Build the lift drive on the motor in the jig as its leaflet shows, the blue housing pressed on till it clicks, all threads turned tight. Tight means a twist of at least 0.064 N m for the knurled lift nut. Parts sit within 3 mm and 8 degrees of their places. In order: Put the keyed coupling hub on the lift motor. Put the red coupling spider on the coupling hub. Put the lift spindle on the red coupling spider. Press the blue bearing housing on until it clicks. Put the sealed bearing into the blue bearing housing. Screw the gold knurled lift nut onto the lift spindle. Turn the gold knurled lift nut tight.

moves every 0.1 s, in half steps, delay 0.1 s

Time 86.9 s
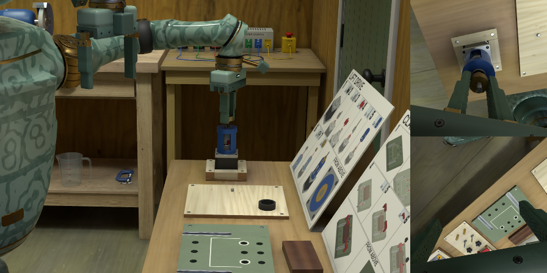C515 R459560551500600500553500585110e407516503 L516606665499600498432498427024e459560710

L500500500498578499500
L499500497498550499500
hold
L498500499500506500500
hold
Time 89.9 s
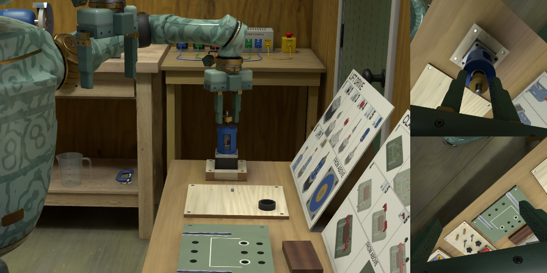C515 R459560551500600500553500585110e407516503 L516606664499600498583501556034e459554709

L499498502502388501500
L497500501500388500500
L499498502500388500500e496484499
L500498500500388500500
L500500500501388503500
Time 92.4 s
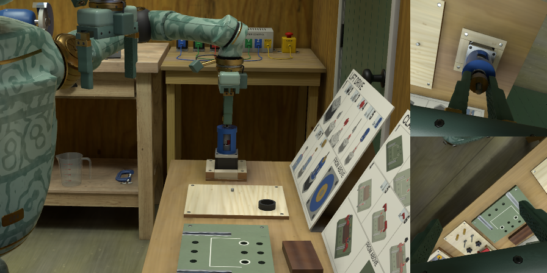C515 R459560551500600500553500585110e407516503 L516607665499600498526502597023e458553709

L498500499498612499500
L498500499498612499500
L498500499498612499500
L498500499498612499500e501518503
L498500499498612499500
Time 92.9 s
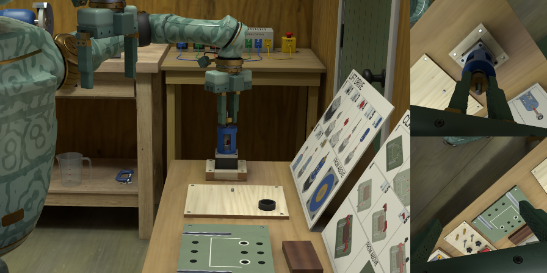C515 R459560551500600500553500585110e407516503 L516607665499600498596501529023e459556710

L498500499498612499500
L500500500498610499500
L500500500498610499500
L500500500498612499500
L498500499498614499500
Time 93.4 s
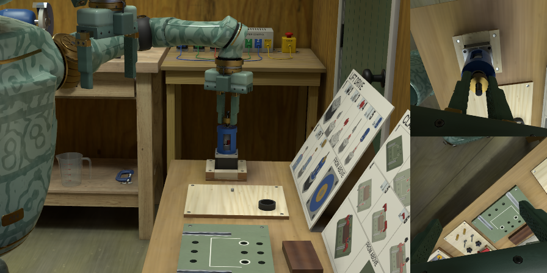C515 R459560551500600500553500585110e407516503 L516607665499600498582500443023e459558710

L498500499498612499500
L498500499498612499500
L498500499498612499500
L498500499497612498500
L500500500497612498500e499510502
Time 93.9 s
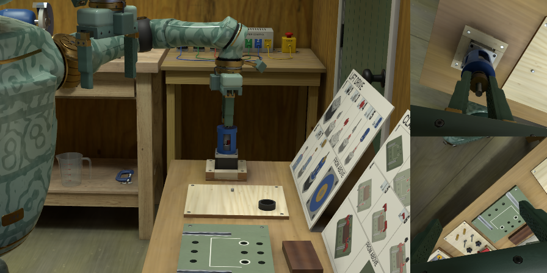C515 R459560551500600500553500585110e407516503 L516608665499600498486498401023e459558710

L500500500498612499500
L499500497498612499500
L499500497498598499500
L498500499498578499500
L500500500498550499500
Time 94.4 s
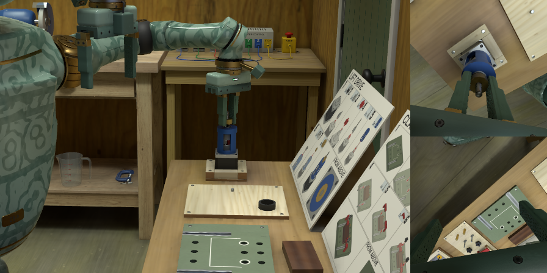C515 R459560551500600500553500585110e407516503 L516608664499600498417498445023e459560710

L500500500498524499500
hold
hold
L499500497500498500511
hold
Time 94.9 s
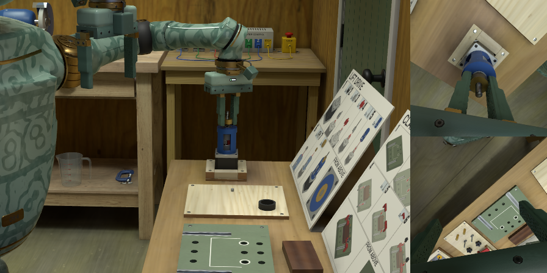C515 R459560551500600500553500585110e407516503 L516608665499600498409499459028e459560710

hold
L499498502
L499498502500496500500
L499498502500478500500
L499500502500454500500
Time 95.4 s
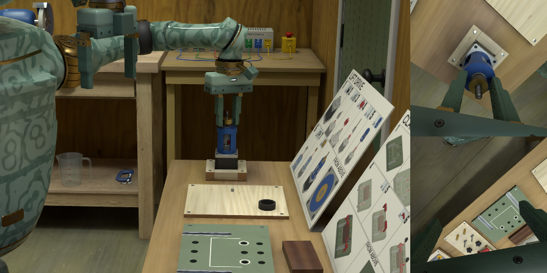C515 R459560551500600500553500585110e407516503 L516608664499600498411498454034e459560710

L499498502502426501500
L498498499502404501500
L498500499502394501500
L500500500502392501500e499502502
L500498500502390501500
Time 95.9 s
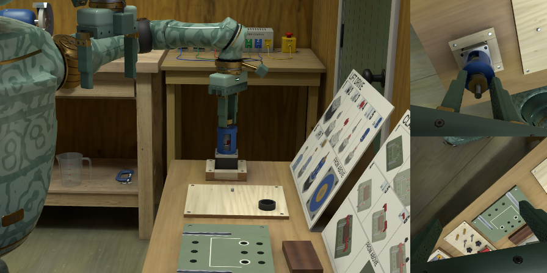C515 R459560551500600500553500585110e407516503 L516608664499600498474498404034e459559710

L500498500502390501500
L497500501502390501500
L497498501502392501500
L500498500502392501500
L500498500500392500500
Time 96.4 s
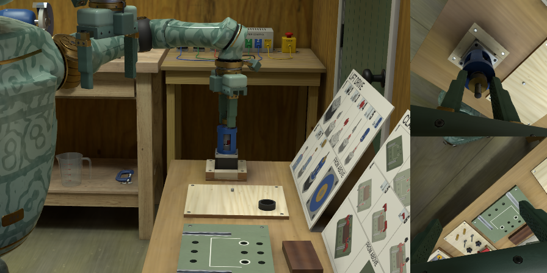C515 R459560551500600500553500585110e407516503 L516608664499600498566499425034e459558710

L500500500500390500500
L497500501502390501500e500500500
L499498502502390501500
L500498500502390501500
L500500500502392501500
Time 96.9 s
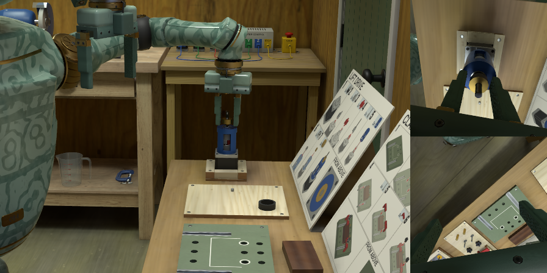C515 R459560551500600500553500585110e407516503 L516608665500600498600500503034e459556710

L498500499501390503500
L497498501501390503500
L499498502502390501500e496496502
L500498500500392500500
L498500499500392500500
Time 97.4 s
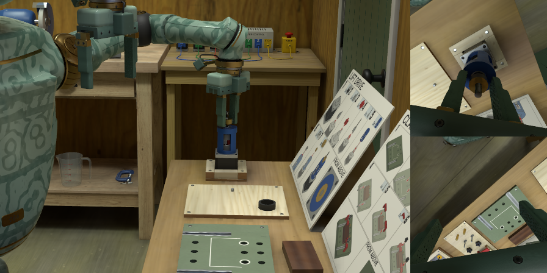C515 R459560551500600500553500585110e407516503 L516608665499600498553502585034e459554710

L497500501502390501500
L500498500502394501500
L500498500502412501500
L500498500500436500500
L497500501500466500500
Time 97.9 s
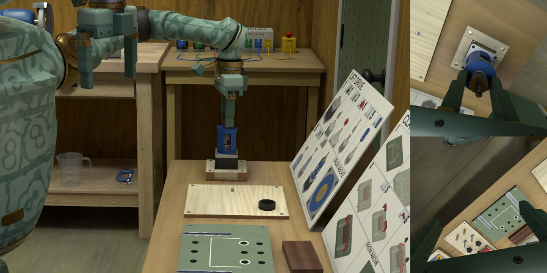C515 R459560551500600500553500585110e407516503 L516608664499600499464501593034e458551709

hold
L500500500500498500500
L500498500500500500467
hold
hold
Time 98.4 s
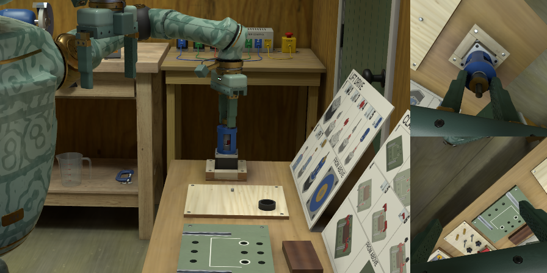C515 R459560551500600500553500585110e407516503 L516608664499600499459501591023e458550709

hold
L500498500500504500500
L500498500498522499500
L498500499498544499500e502512501
L498500499498572499500
